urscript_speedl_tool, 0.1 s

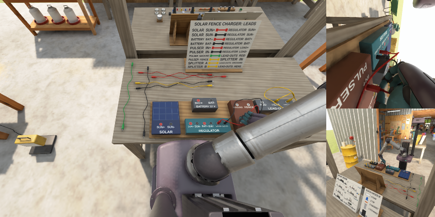R 460 702 326, -15 62 77, -99 -3 -17, 1, tips 17 36 103, 18 59 110, 6 45 63, -10 42 56, -22 42 51. Base. Head 0 62. Camera 1643, 0 88 47, 100 0 0

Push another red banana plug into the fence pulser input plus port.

speedl(in_tool([-0.002, 0.007, -0.003, 0.00, 0.00, 0.00]), a=5)
rq_move(212)
set_thumb([0.000, -0.053, 0.011])
set_index([-0.001, 0.034, -0.018])
set_middle([0.000, 0.000, 0.030])
set_ring([0.000, 0.000, 0.000])
set_little([0.005, -0.026, 0.025])
set_base([0.000, 0.000, 0.00])
set_head([0.00, 0.00])
